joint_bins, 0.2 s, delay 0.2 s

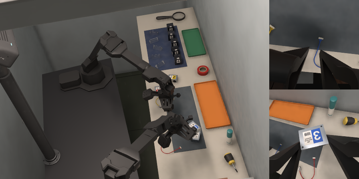R joints 46 12 99 -21 36 -144, 447 -129 152, 54 25 -80, 41 -91 -1, 49. L joints 49 36 71 -1 72 -145, 399 82 53, 2 -1 -100, -24 -97 0, 22. Camera 203 -1044 1449, 3 68 -73, 97 -19 -14

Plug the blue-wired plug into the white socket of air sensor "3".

128 128 128 128 128 128 150 129 133 128 128 121 132 84
